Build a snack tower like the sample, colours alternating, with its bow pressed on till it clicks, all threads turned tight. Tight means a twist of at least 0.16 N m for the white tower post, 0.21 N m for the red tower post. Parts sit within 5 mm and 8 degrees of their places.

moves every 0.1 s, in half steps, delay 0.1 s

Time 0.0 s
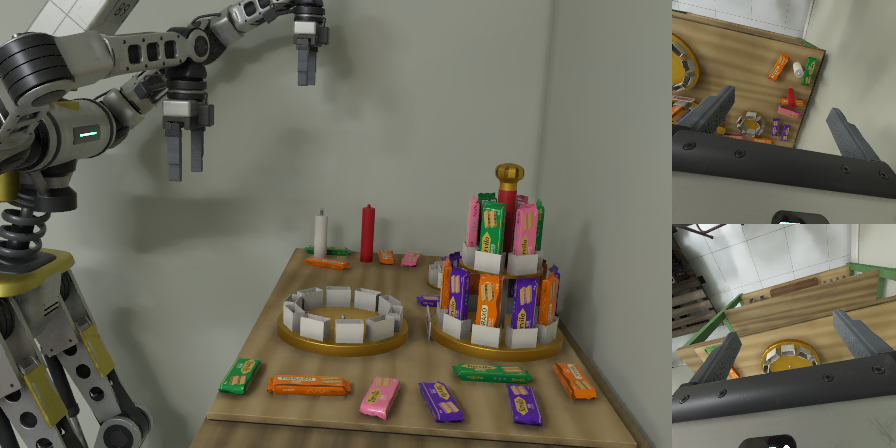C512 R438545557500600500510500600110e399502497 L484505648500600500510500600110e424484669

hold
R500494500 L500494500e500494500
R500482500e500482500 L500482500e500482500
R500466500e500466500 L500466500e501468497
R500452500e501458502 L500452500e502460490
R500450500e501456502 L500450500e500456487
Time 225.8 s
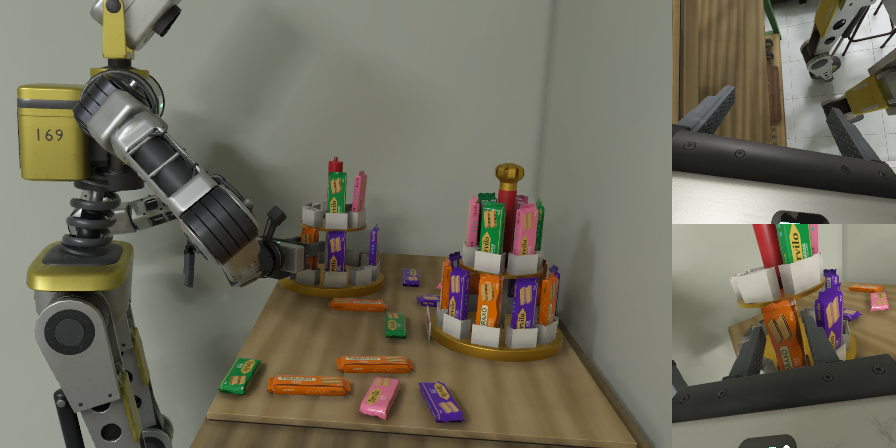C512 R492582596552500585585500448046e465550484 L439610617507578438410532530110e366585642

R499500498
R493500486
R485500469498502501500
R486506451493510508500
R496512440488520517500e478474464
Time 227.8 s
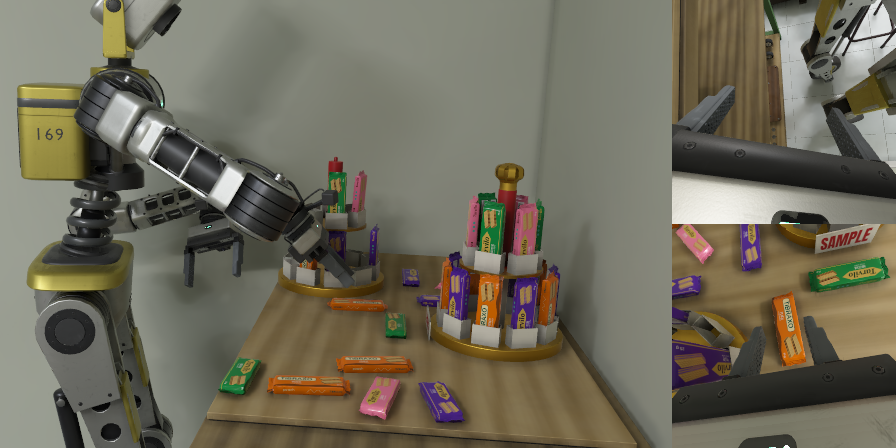C512 R512593571571571500500500400046e477546500 L439610617507578438410532530110e365585642

hold
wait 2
R500512500
R502526499
R502538499
R500542500
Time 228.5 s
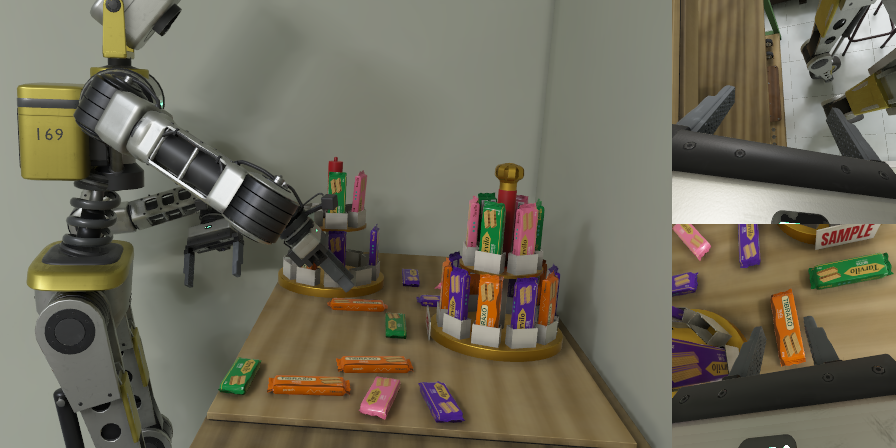C512 R512596571571571500501500400046e476547500 L439610617507578438410532530110e365585642

R500538500
R498528501
R500516500
hold
hold
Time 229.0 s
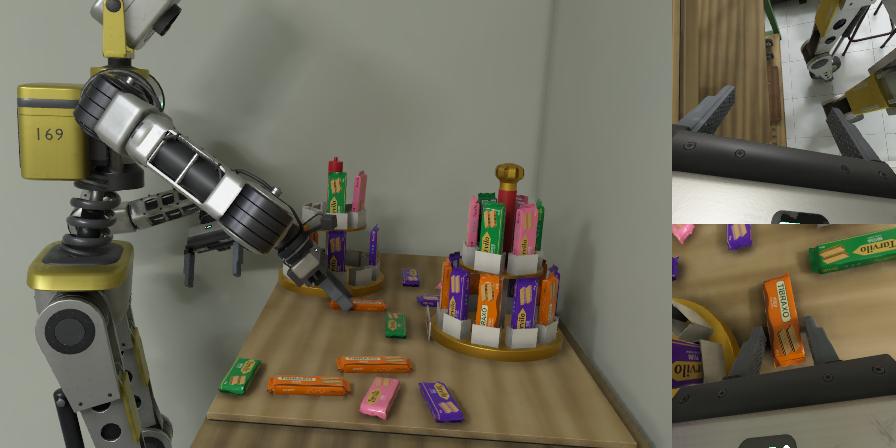C512 R512604571571571500501500400046e475551501 L439610617507578438410532530110e366585642

hold
R500498500500500500497
R500500500500500500496
R500500500500500500497
hold
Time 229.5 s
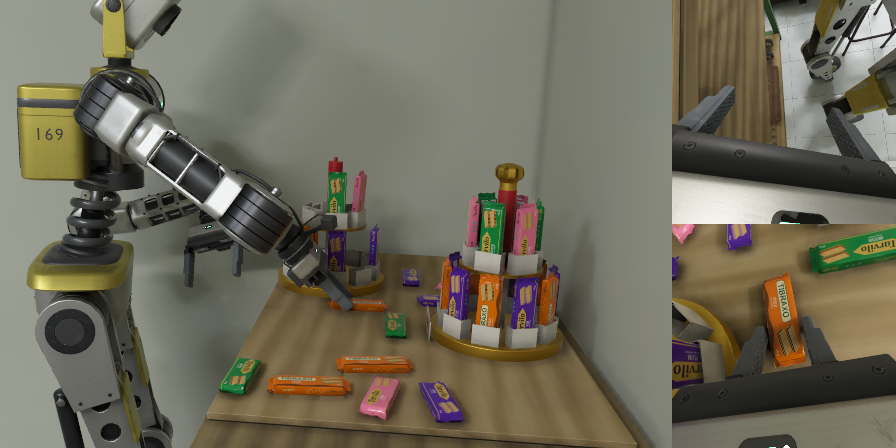C512 R512604571571571500501500400040e475551501 L439610617507578438410532530110e366585642

R500500500500500500497
hold
R500500500500500500497
hold
hold
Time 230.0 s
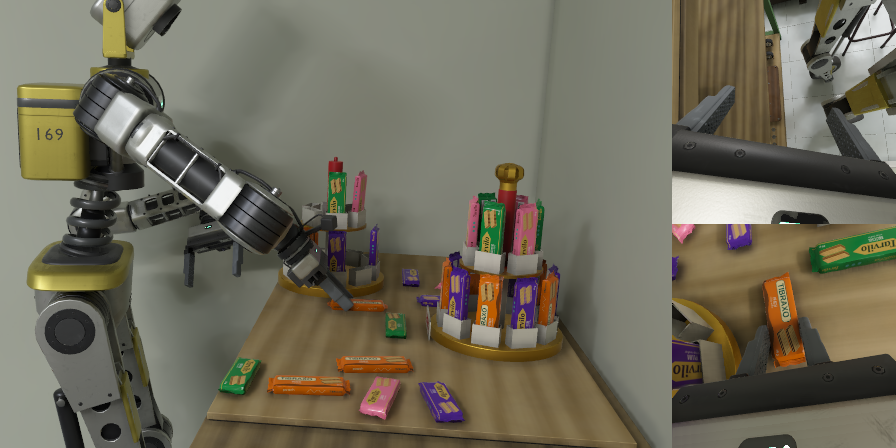C512 R512604571571571500501500400036e475551501 L439610617507578438410532530110e366585642

R500500500500500500497
R500490500
R500474500500500500496
R501462502510500506508
R503460507524500517500
R506468513534500530500
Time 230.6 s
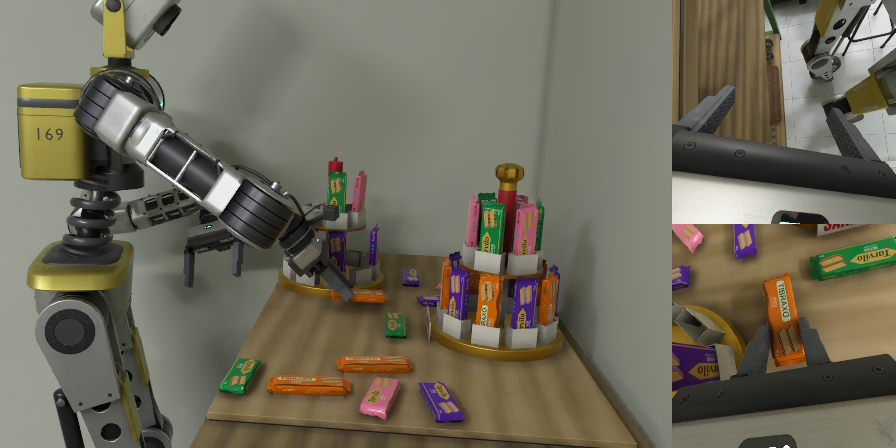C512 R512599572568573504501505400035e475549499 L439610617507578438410532530110e366585642

R508486516540500538500
R508494516543502544500
R507490514542504546500
R508480516537506549500
R508472516532508553500
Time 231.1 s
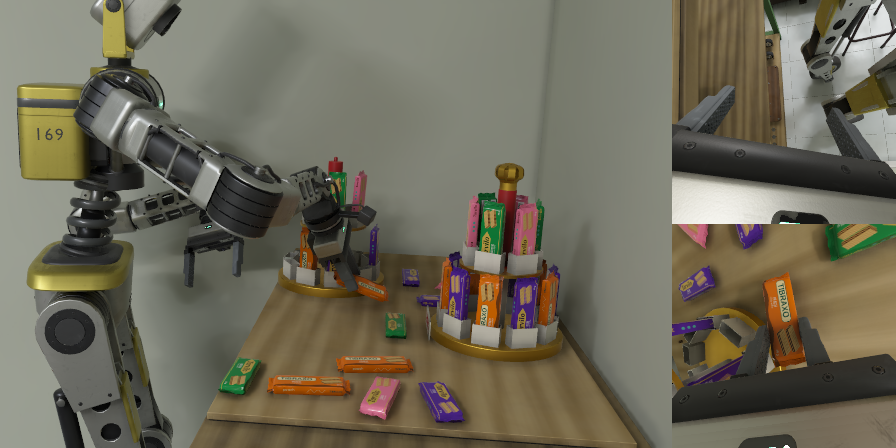C512 R514594576537587534489540409035e472543489 L439610617507578438410532530110e365585642

R509462518528510555500
R508456521523510558500
R505448524516512561500
R505444529510514564500
R504440536506516564500
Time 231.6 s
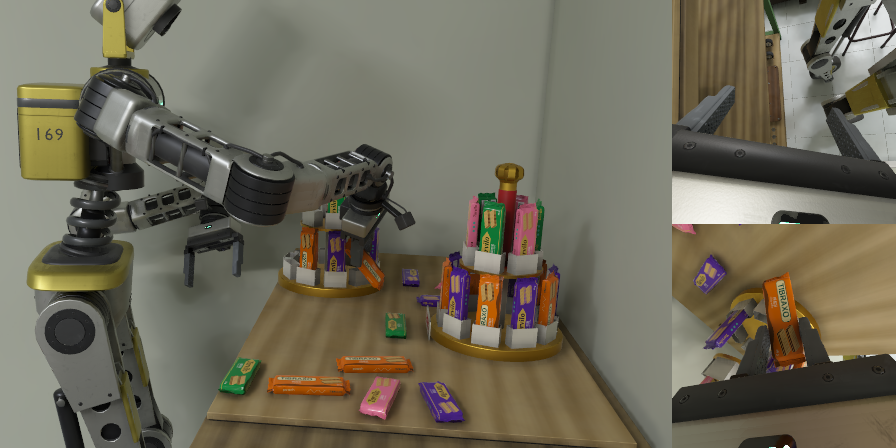C512 R516582581494586551455544422035e477539493 L439610617507578438410532530110e365585642

R503440543501518562500
R502450552493520561500
R501470557490520558500
R501496548490516545500
R502520528493510523500e506500546
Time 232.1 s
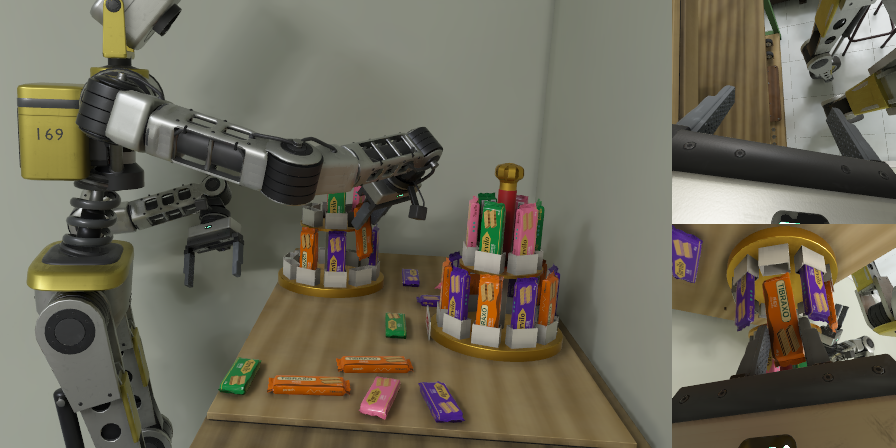C512 R517570595457573554427507432035e486535515 L439610617507578438410532530110e365585642

R501526511497506508500e503502516
R501514502499502503500
hold
hold
R499510498
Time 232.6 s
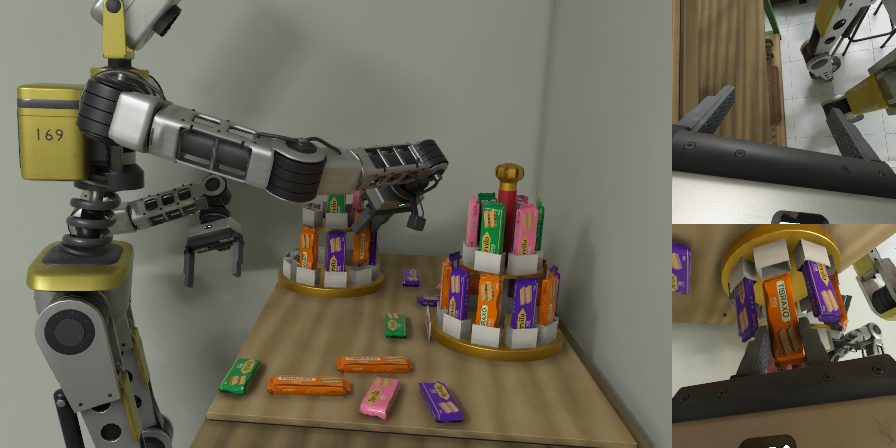C512 R517574597453571553424500435035e487535522 L439610617507578438410532530110e366585642

R501522497
R502534499
R500538500
R500534500
R500526500
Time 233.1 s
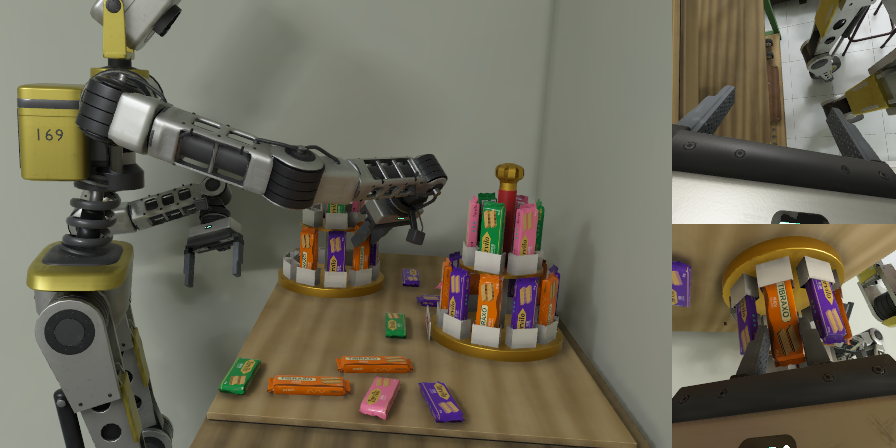C512 R517581597453570553424500435035e486538523 L439610617507578438410532530110e366585642

R500516500499500498500
hold
hold
R500500500500500500511
hold
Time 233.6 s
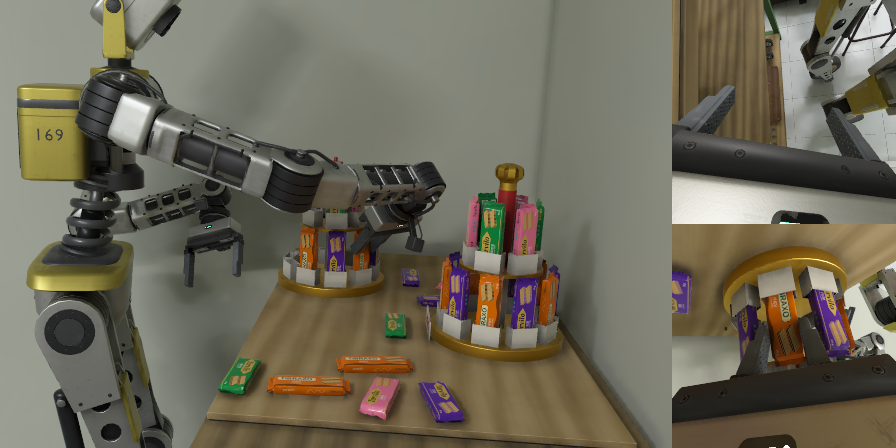C512 R517584597454571553424500434035e486540524 L439610617507578438410532530110e366585642

hold
hold
R500496500
R504484494
R513470490500502500500
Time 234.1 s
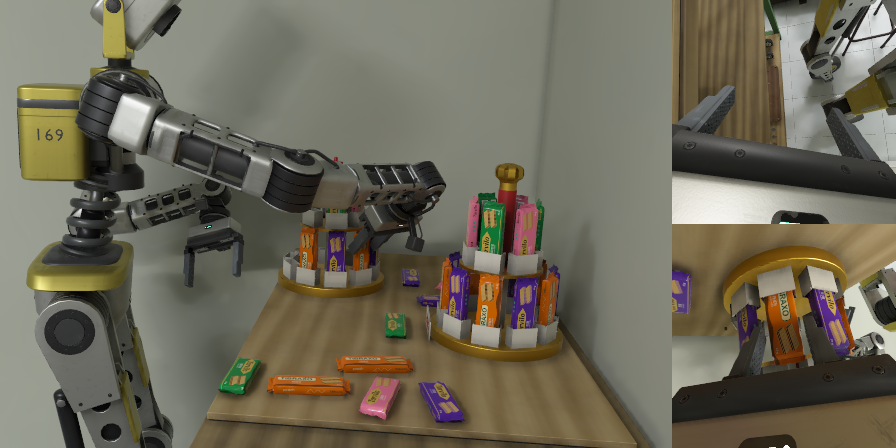C512 R517583597454571553425500434046e486540524 L439610617507578438410532530110e366585642

R530462488497516499500
R546466489493532499500
R555492498492550497500
R558522510493562499500e494504469
R556534515494568501500
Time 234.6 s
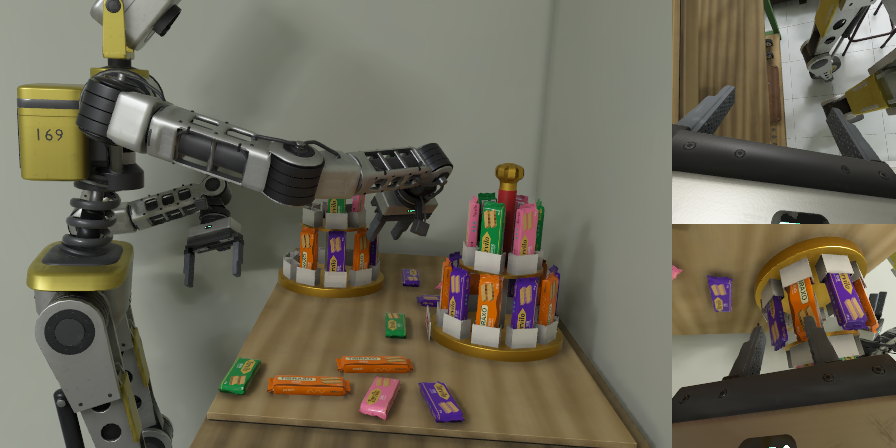C512 R528578595472574561409499459046e486536519 L439610617507578438410532530110e366585642

R558532519494570501500
R557530522496568502500
R557526522498568501500
R557526522500570500500
R559522523504568498500e506492517
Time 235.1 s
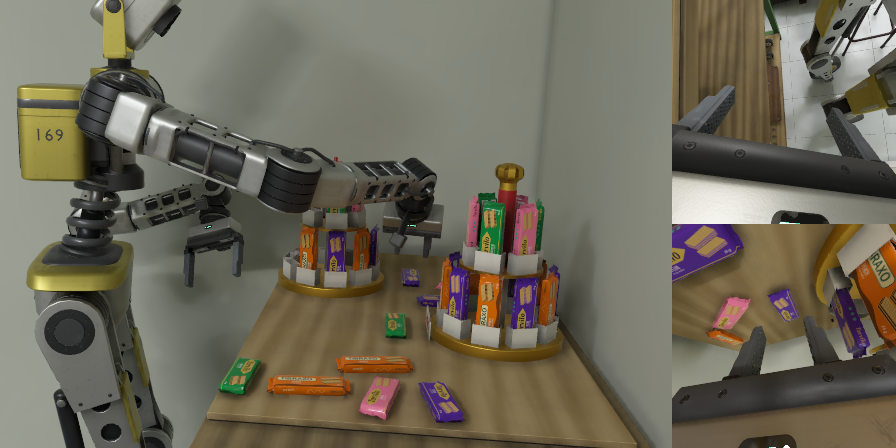C512 R544586601512577563403497523046e485539516 L439610617507578438410532530110e366585642

R565522525503568496500e508490536
R567520526504566494500
R566518526506562493500
R564516523505556491500
R548512517503542492500
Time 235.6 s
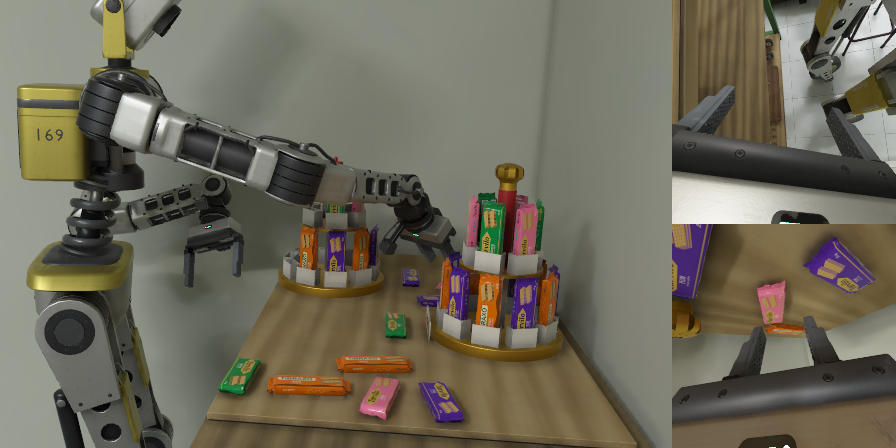C512 R561592607550573547433499574046e486538527 L439610617507578438410532530110e366585642

R531508510500528496500
R517504503499514498500
hold
hold
hold
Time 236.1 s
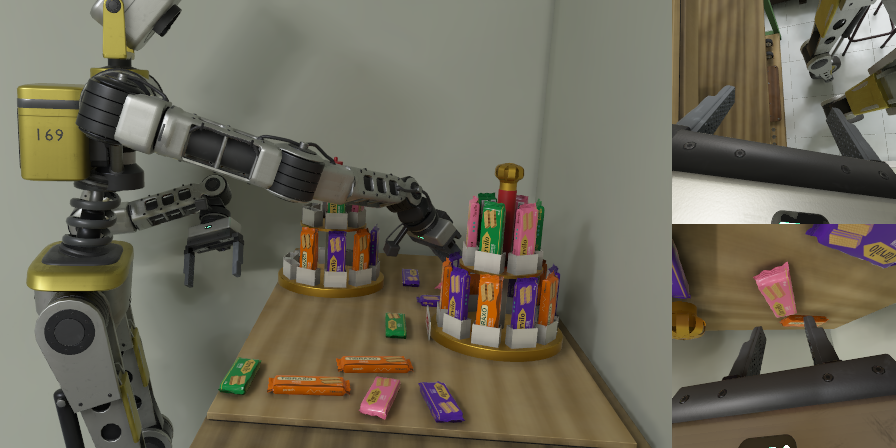C512 R567593609560571537447500585046e486539538 L439610617507578438410532530110e366585642

R500512500
R501526502
R502538504
R504542503
R502538499
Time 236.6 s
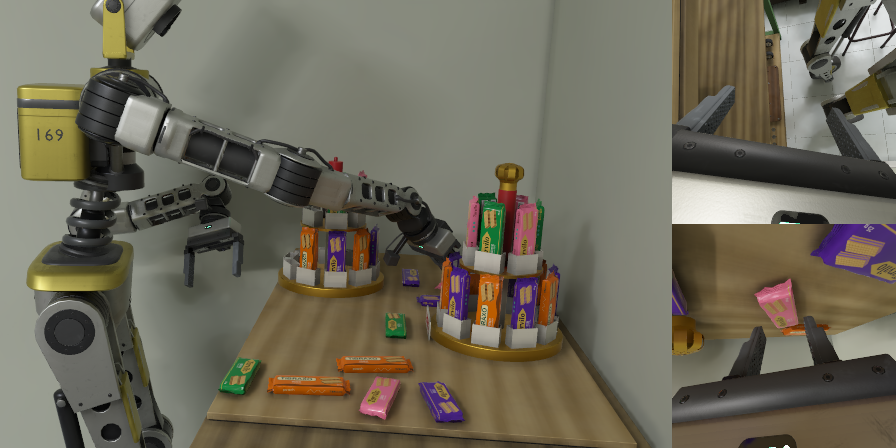C512 R568599610560571537447500585046e484541541 L439610617507578438410532530110e366585642

R502528499
R500516500
hold
hold
R500500500502502499497
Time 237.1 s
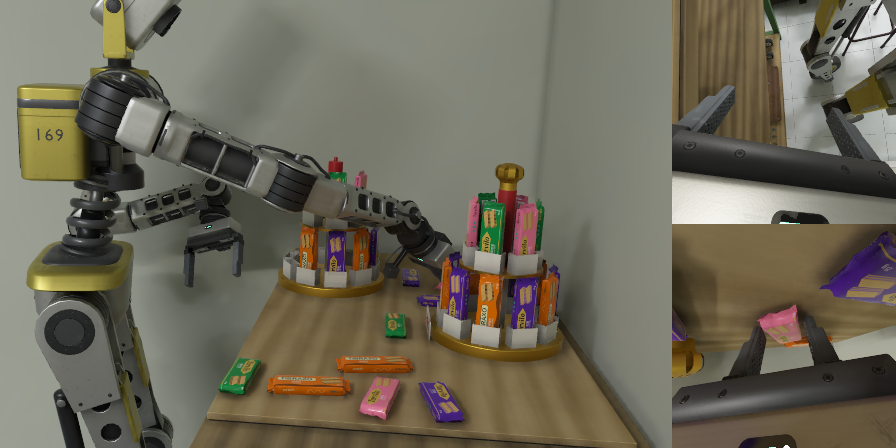C512 R568604610560571537447500585046e482544545 L439610617507578438410532530110e366585642

R500500500500500500496
R500500500500500500497
R500498500
R500500500500500500497
hold
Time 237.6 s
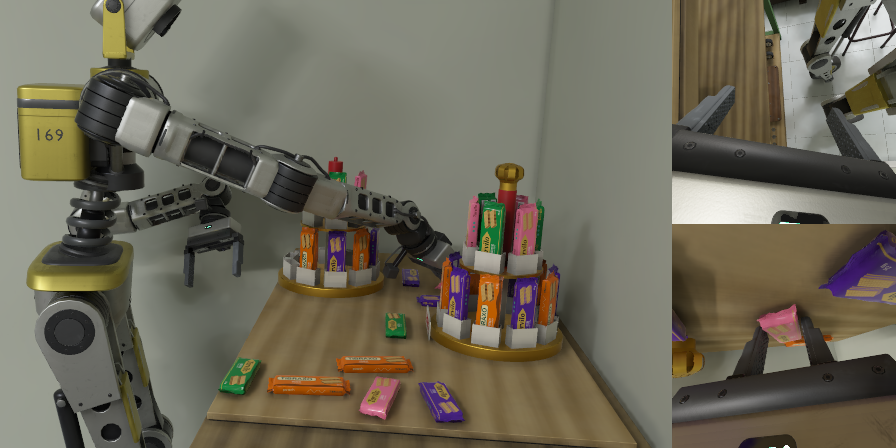C512 R568604610560571537447500585037e482544544 L439610617507578438410532530110e366585642

R500500500500500500497
hold
R500496500
R500482500
R498464496500498500500
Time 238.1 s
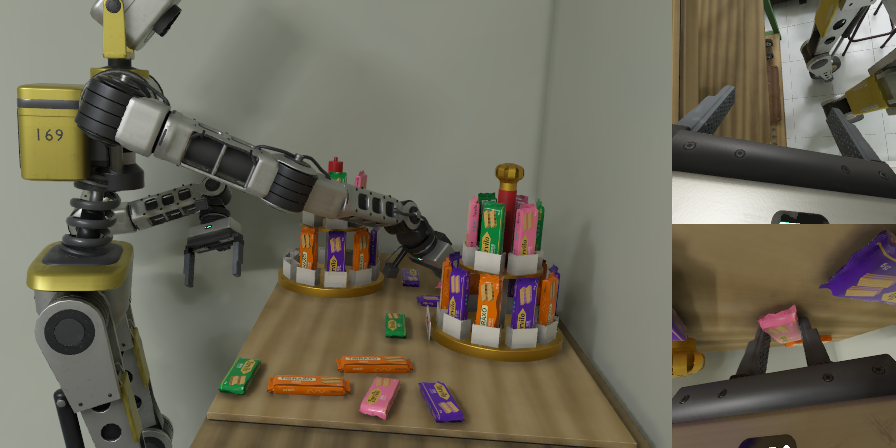C512 R568604610560571537447500585036e483544544 L439610617507578438410532530110e366585642

R490444483495490498500e521468441
R477430465487478495500
R461436441480462492500
R445450426474450488500
R438456421471444485500
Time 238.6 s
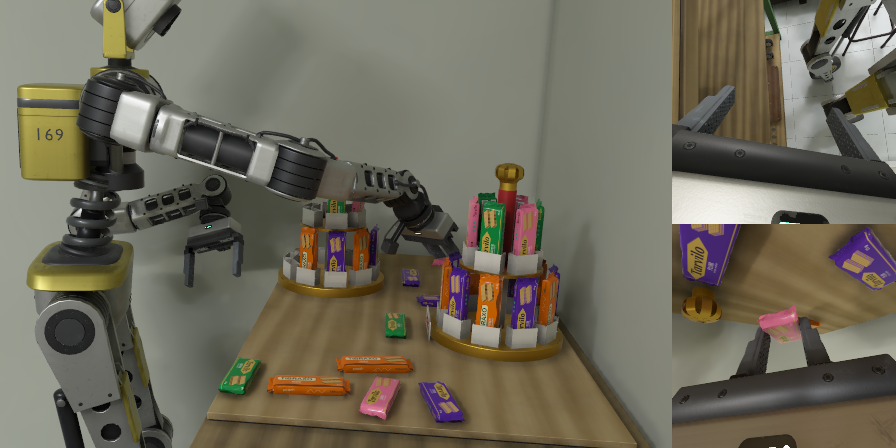C512 R561588600555572542431512571036e487536525 L439610617507578438410532530110e366585642

R435458424470440483500
R433458430468438480500
R432458435467436478500
R431456444467434473500e468454422
R430456451467434472500 Le500500500
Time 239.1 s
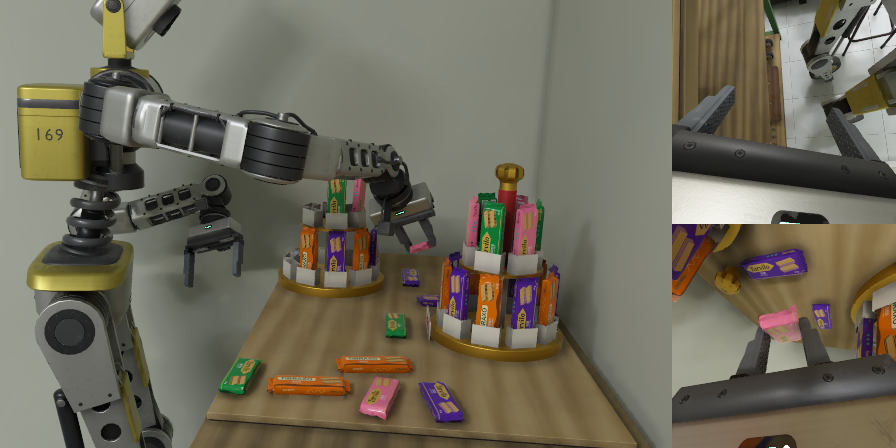C512 R543576581544576548410541516036e482526496 L439610617507578438410532530110e366585642

R429456463468434469500
R429458472467434467500
R430456482467434463500
R430456491466434461500e478466473 Le502500499
R432456506465436459500
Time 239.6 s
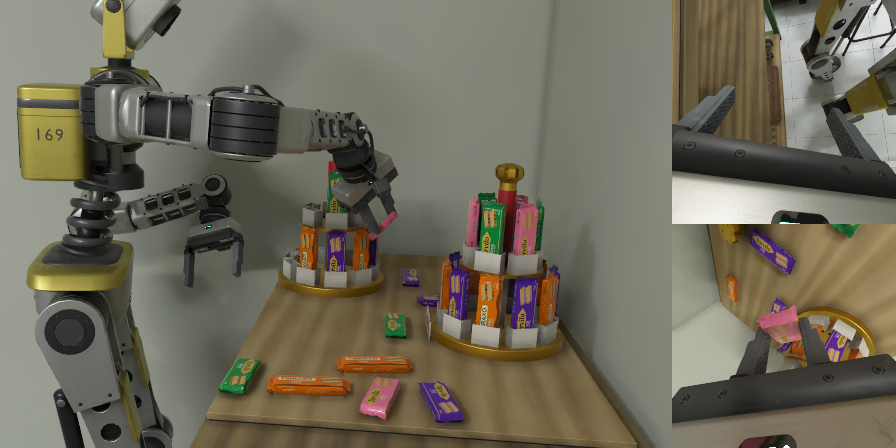C512 R524564573539578549439561450036e473517482 L439610617507578438410532530110e366585642

R433456518465438459500
R435456531465440459500
R437456541466442456500
R443456553466446456500
R446456563466450456500e535448565
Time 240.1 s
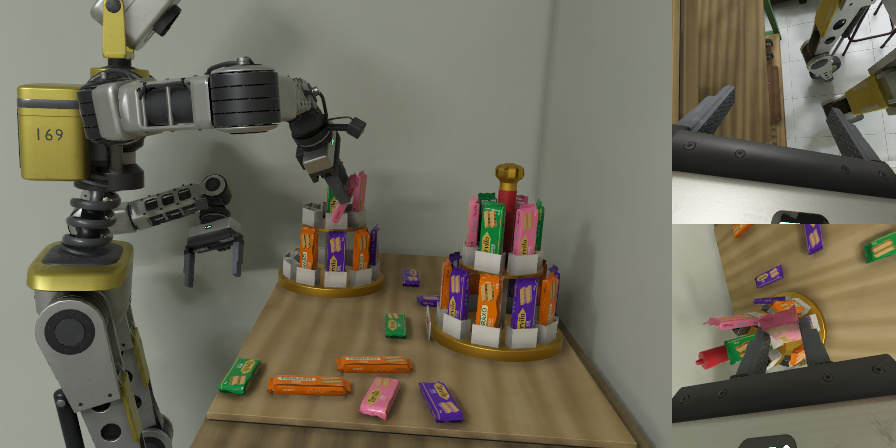C512 R506552580544577546504549413036e473508482 L439610617507578438410532530110e366585642

R448458573466454456500e538440586
R452460580467458458500e535438603
R458470584469462462500
R464484579471468467500
R476508551482480480500
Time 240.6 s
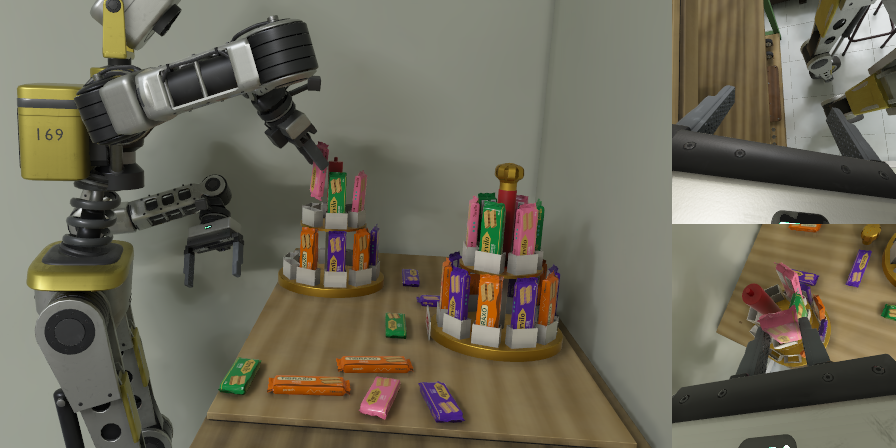C512 R493542601555572542552509415036e482493507 L439610617507578438410532530110e366585642

R491526522493492490500
R500522504
hold
hold
hold
R499512498
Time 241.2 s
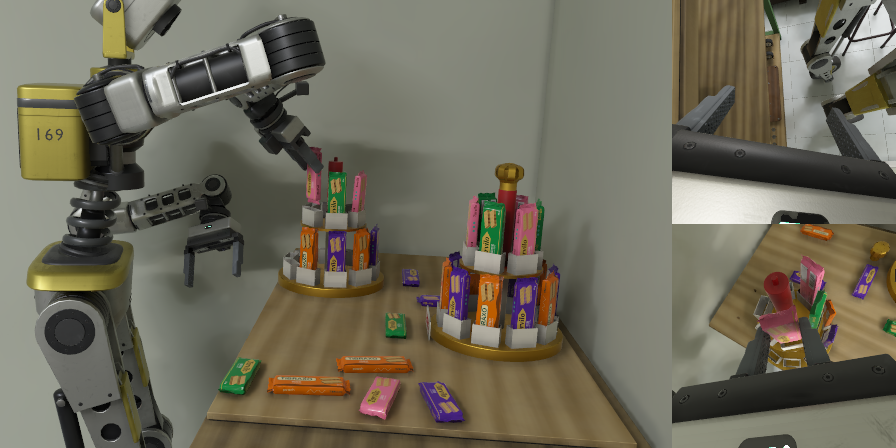C512 R491546606558570541558500418036e485491518 L439610617507578438410532530110e366585642

R499524498
R499532498
R499536498
R500534500
R500528500
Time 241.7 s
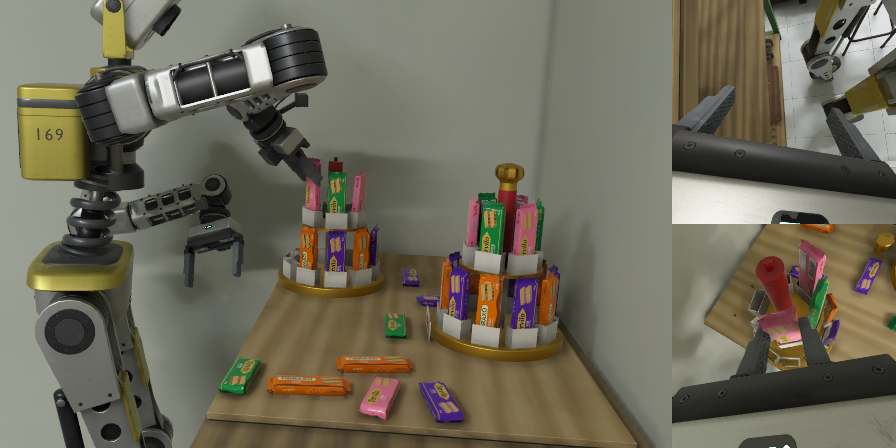C512 R491552606558570541558500418036e486495519 L439610617507578438410532530110e366585642

R500514500
R498504501
hold
R500500500
R500500500500500500510
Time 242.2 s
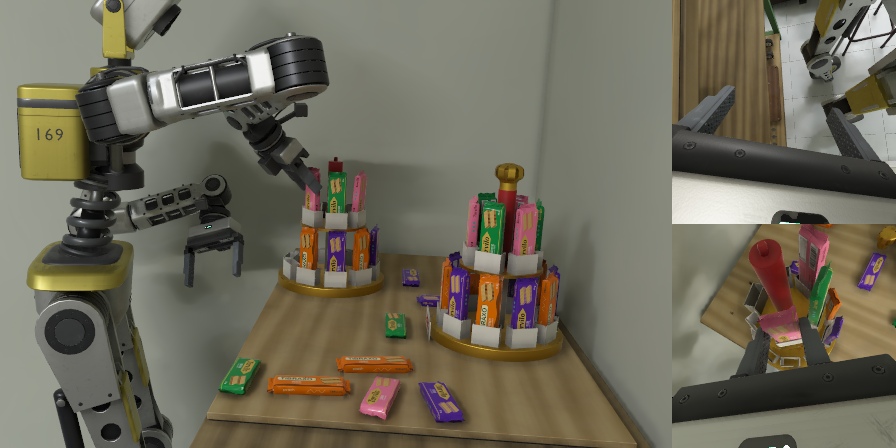C512 R491556606558570541558500418036e487497520 L439610617507578438410532530110e366585642

hold
hold
hold
R499498498
R496484495
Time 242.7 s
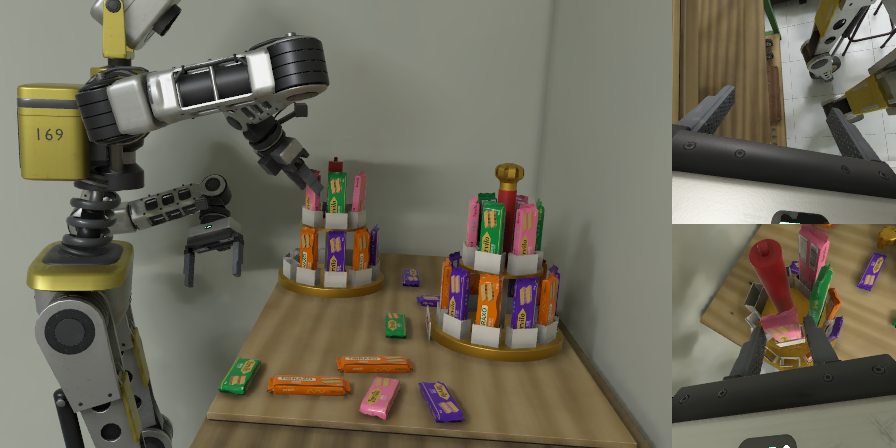C512 R491556606558570541558500418046e487497520 L439610617507578438410532530110e366585642

R491468486499500503500
R492456464497508508500
R499460438495516513500
R525496422493526519500
R550540414492534521500
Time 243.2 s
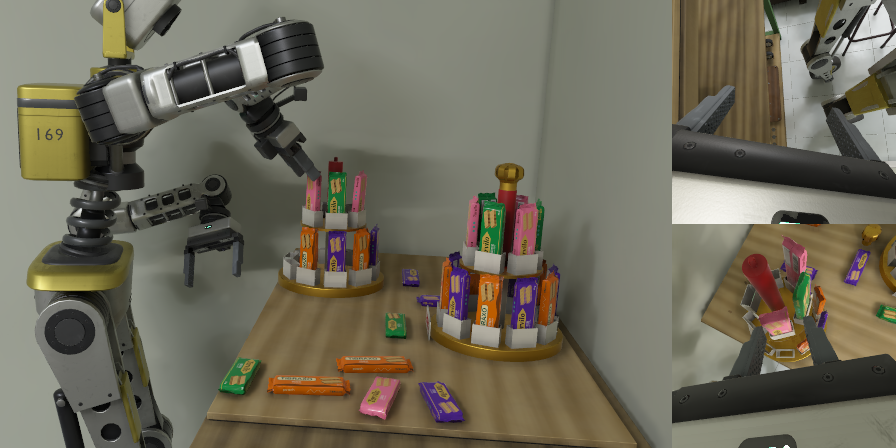C512 R490548598556574536552502415046e484492512 L439610617507578438410532530110e366585642

R570568425491534522500
R580576440492532520500
R589578458493530514500e506534495
R595578471496528511500
R599576484496524506500
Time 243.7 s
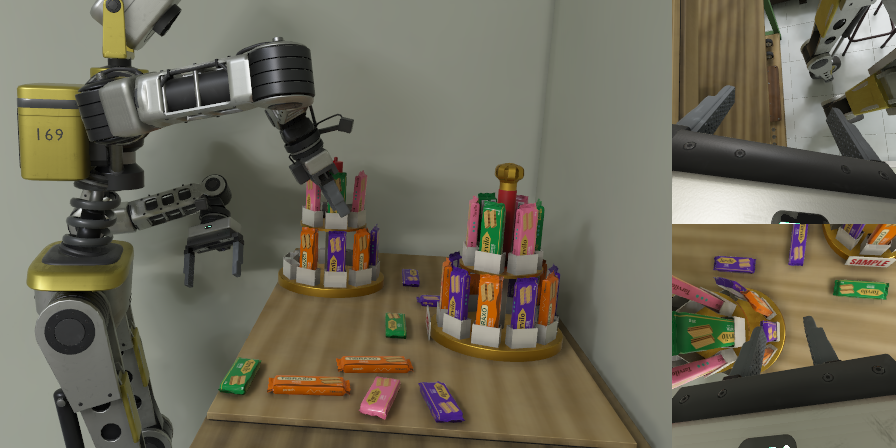C512 R509564580549586514524503403046e483501502 L439610617507578438410532530110e366585642

R601574494495522504500
R605570506496520500500
R606566514498518496500
R604560519500516496500
R597552523500514496500
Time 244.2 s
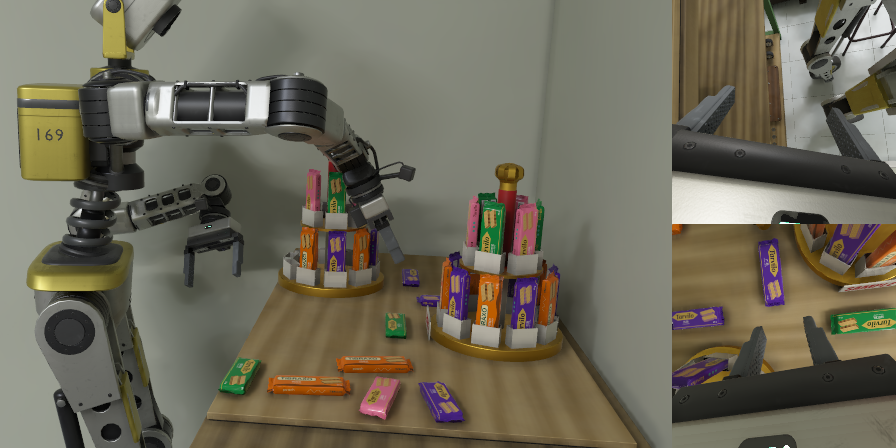C512 R537585578547588501503500400046e488513513 L439610617507578438410532530110e366585642

R572538521500508496500
R546522518502504495500e503520543
R523508511e500504524 Le500500500
Re502502508
Le498494501
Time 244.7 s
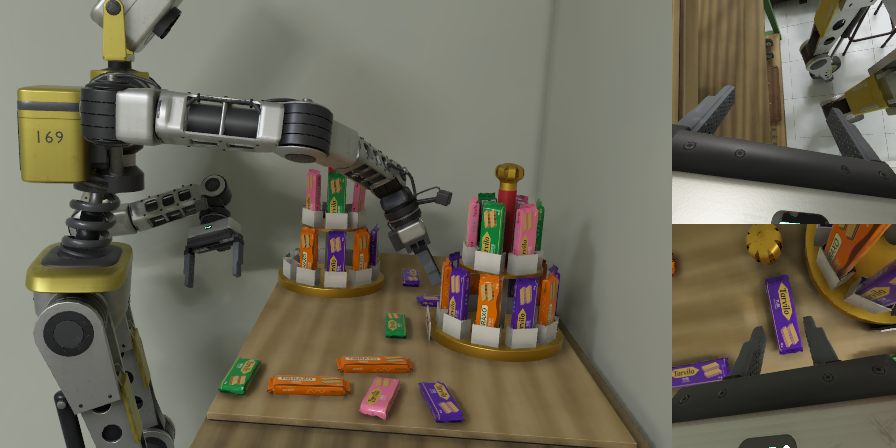C512 R554594582550587498495500400046e489521527 L439610617507578438410532530110e366586642

hold
hold
hold
hold
R501498502
hold
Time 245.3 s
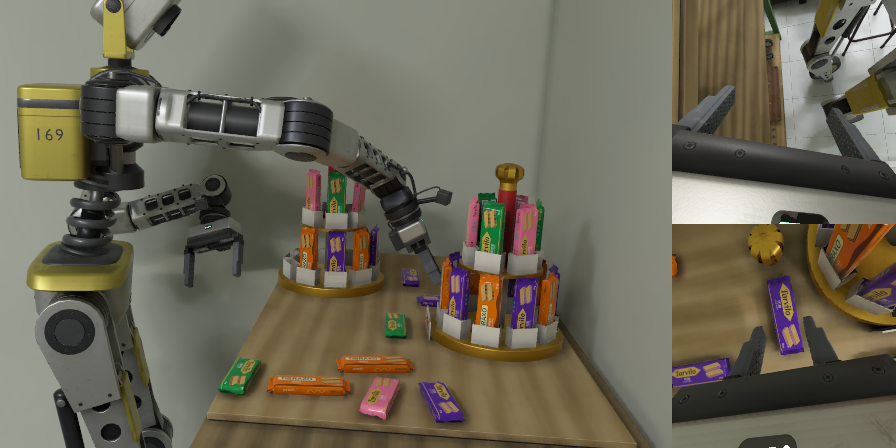C512 R554594582550587498495500400046e489521527 L439610617507578438410532530110e366585642

hold
hold
R500512500
R500524500
R500536500498502501500
R501542497
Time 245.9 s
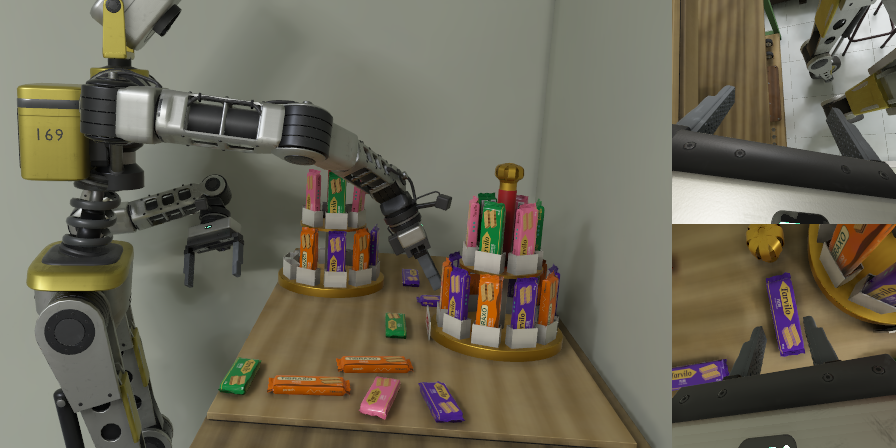C512 R554597583550587498495500400046e489522528 L439610617507578438410532530110e366585642

R499540498500500500500
R500530500
R500516500
hold
hold
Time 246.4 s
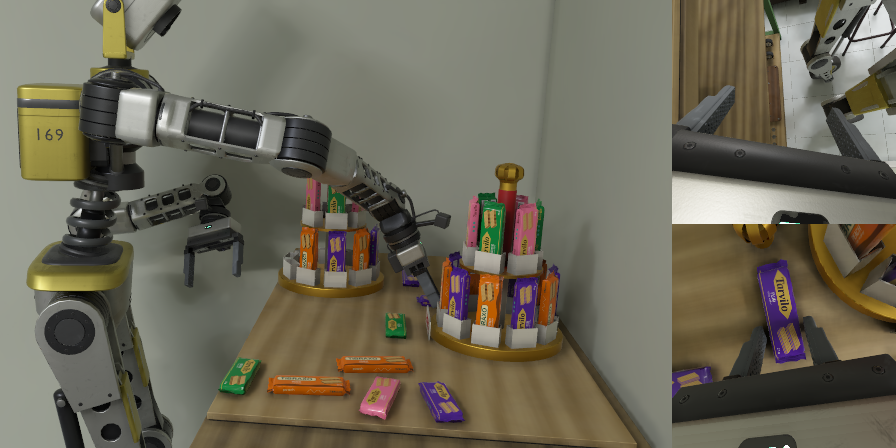C512 R554605582550587497495500400046e489528530 L439610617507578438410532530110e366585642

hold
hold
R500498500500500500497
R500500500500500500496
R500500500500500500497
hold
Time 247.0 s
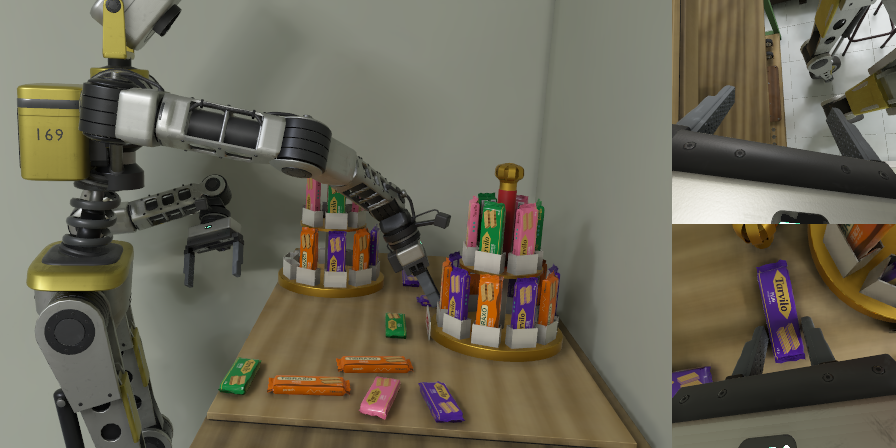C512 R554605582550587497495500400040e489527530 L439610617507578438410532530110e366585642

R500500500500500500497
hold
R500500500500500500497
hold
R500496500
R500482500
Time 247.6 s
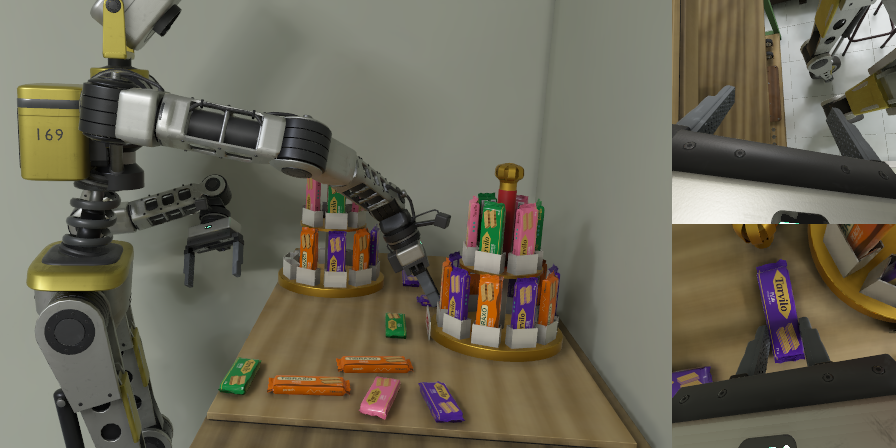C512 R554605582550587497495500400035e489527530 L439610617507578438410532530110e366585642

R500462500501498497500
R497442493506488488500
R491428486509474478500
R484436481512464470500
R476452483515456466500
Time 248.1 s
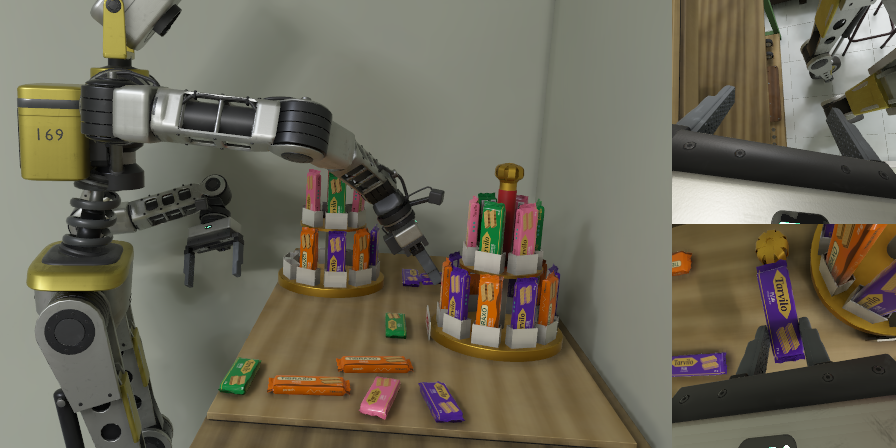C512 R553591580560580509509505400035e489520519 L439610617507578438410532530110e366585642

R471464485518450467500
R465468488517446470500
R460472490516444473500
R459472493514442473500
R455476495511440477500
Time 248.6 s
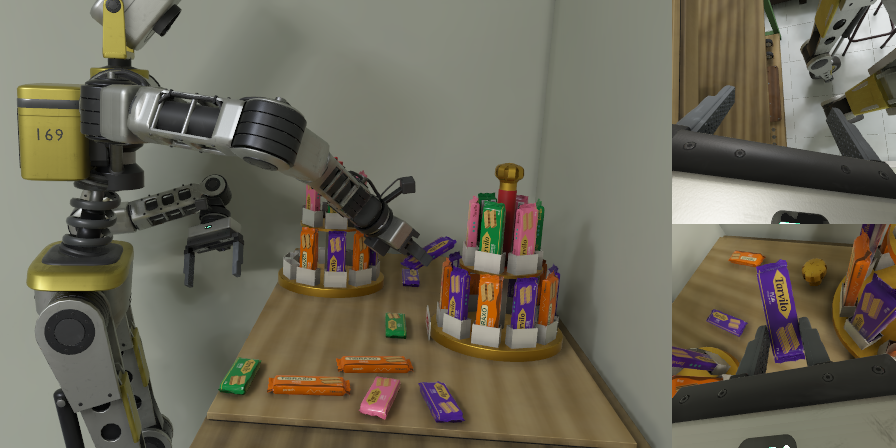C512 R543581577565557551557510418035e480520492 L439610617507578438410532530110e366585642

R451478495510438480500
R447480496508438483500
R446482499506438484500
R445484502502436486500
R442488499498436486500
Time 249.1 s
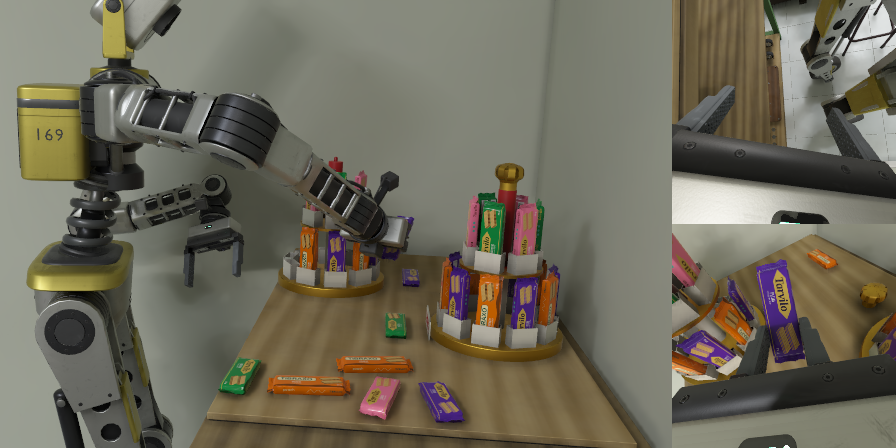C512 R529576575533543584593500464035e472518480 L439610617507578438410532530110e366585642

R440490500494436487500
R440494500491436486500
R441494501487436486500
R441496501484436485500
R444498502481438483500
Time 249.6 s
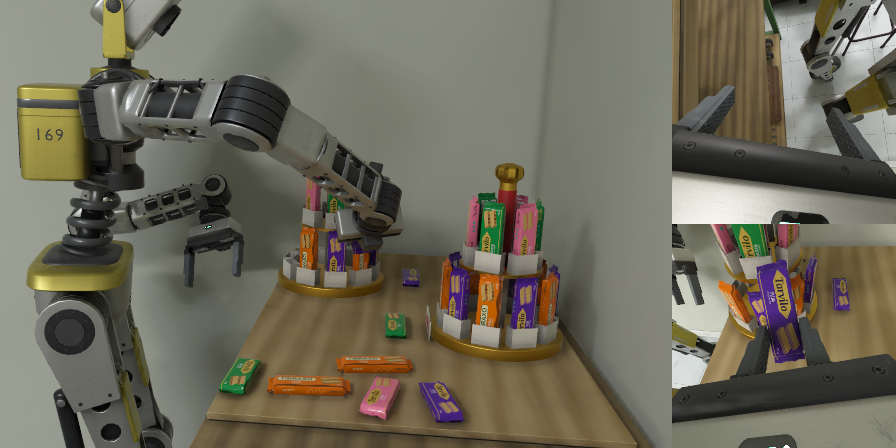C512 R513574575485549586596487524035e475512484 L439610617507578438410532530110e366585642

R445500502477442480500e522476536
R447500501474444479500e518480533
R450502502473444475500
R453502504471448472500
R456502505470450470500e512456545
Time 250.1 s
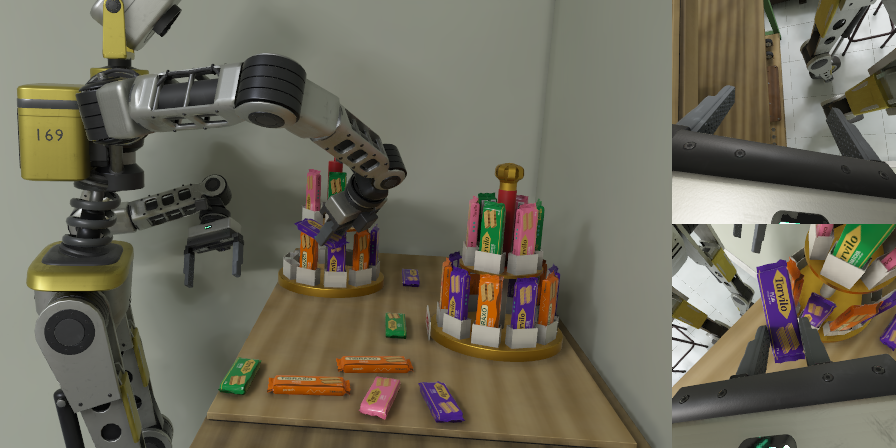C512 R499574575458573554564482574035e480505493 L439610617507578438410532530110e366585642

R461502507471452467500e510460544
R465502510473456462500
R469502515473458457500
R470500516475462457500
R475498518478464453500
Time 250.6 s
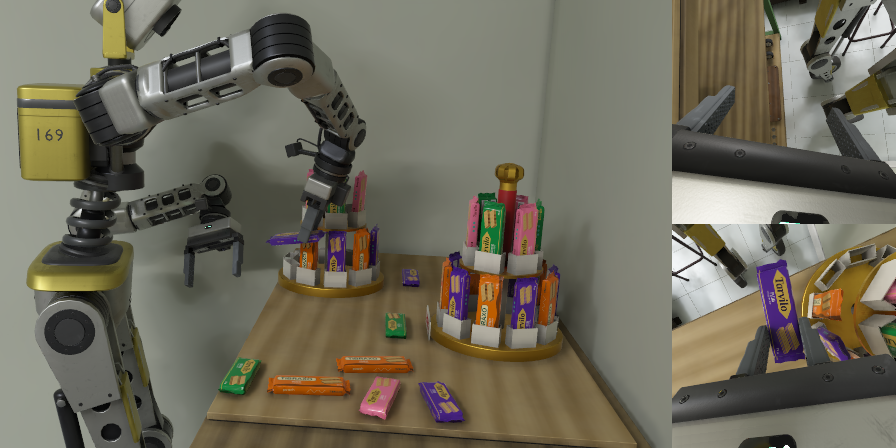C512 R489575578474595515521490597035e482492507 L439610617507578438410532530110e366585642

R479496521483466450500e487446566
R482494526487468449500e483450568
R485492529490472447500e472444582
R489492534496474444500e461444591
R491490537500474445500e457452591
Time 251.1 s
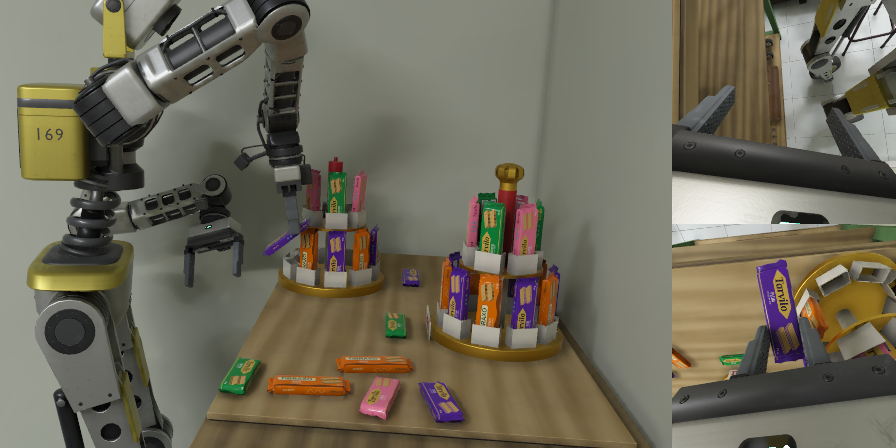C512 R484573585521598500490503599035e478475527 L439610617507578438410532530110e366585642

R492486539505476445500e459468590
R496484542509478445500
R497482546515480447500
R498482547520480449500e489522570
R499490549524480453500e514554558
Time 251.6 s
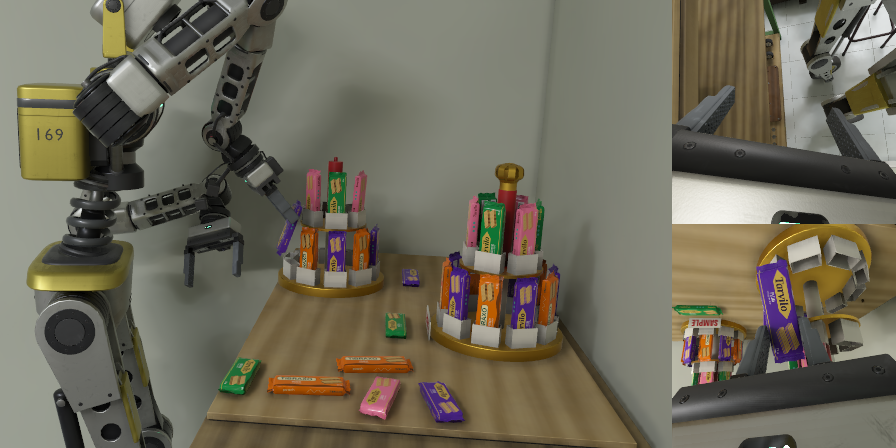C512 R482569597566574515471506595035e467468552 L439610617507578438410532530110e366585642

R500502547527482459500e529576552
R500518533520488473500e533578537
R499526516509494487500e529566519
R500520504505498496500e515538508
Re506512499
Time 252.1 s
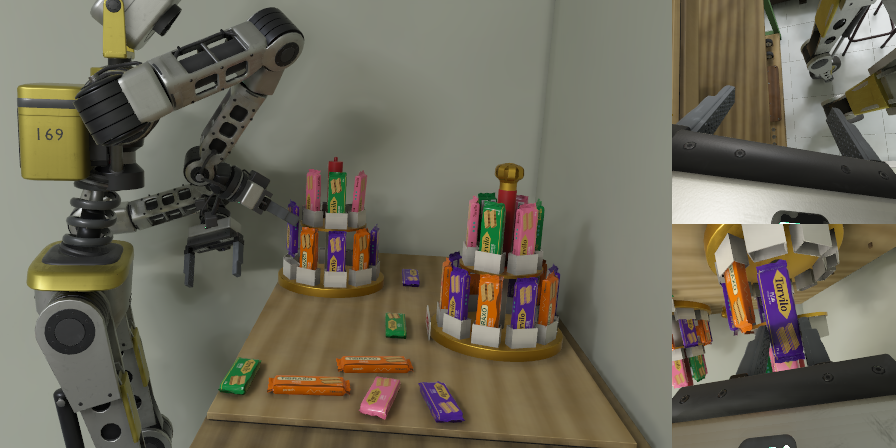C512 R482573605579550534461500592035e473485563 L439610617507578438410532530110e366585642

hold
hold
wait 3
R501500497
hold
hold
